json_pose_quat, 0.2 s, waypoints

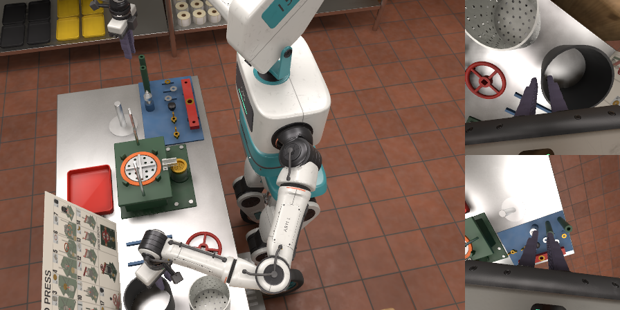R 460 -420 254, 0 0 -100, -48 -88 0, 19. L 462 372 80, 0 0 -100, 78 63 0, 22. Base. Camera 388 879 1409, -13 -56 -82, -98 22 1
{"right": {"position": [0.460, -0.420, 0.254], "rotation": [0.001, -0.969, 0.246, 0.000], "gripper": 0.019}, "left": {"position": [0.462, 0.372, 0.080], "rotation": [0.002, 0.429, 0.903, 0.000], "gripper": 0.022}, "base": [0.000, 0.000, 0.000]}

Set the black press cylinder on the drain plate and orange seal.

{"left": {"position": [0.462, 0.372, 0.081], "gripper": 0.000}}
